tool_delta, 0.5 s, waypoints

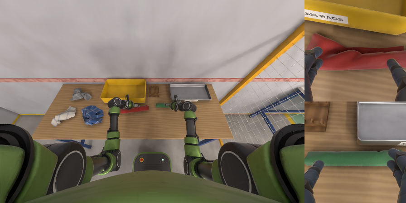R 182 781 467, 1 77 64, 99 -7 7, 118, tips 0 -68 146, 12 67 147, -12 67 147. L -189 810 448, 0 93 38, 100 -3 6, 118, tips 0 68 146, 12 -67 147, -12 -68 147. Base. Head 0 58. Camera 881, 0 85 53, 100 0 0

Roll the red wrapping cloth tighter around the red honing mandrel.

R500500500500500500499t500500501i500500499m500500500 L503503512504500501499t500500500i500501500m500500500
